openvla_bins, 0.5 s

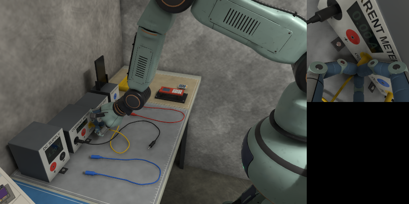R -221 94 927, -67 45 59, -3 -80 59, 2, tips 0 -9 133, 6 3 130, -8 7 134. Base. Camera 625, 0 -84 -54

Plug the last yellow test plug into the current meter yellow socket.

157 131 85 124 126 110 40 128 116 131 137 134 132 116 135 132 128 128 128
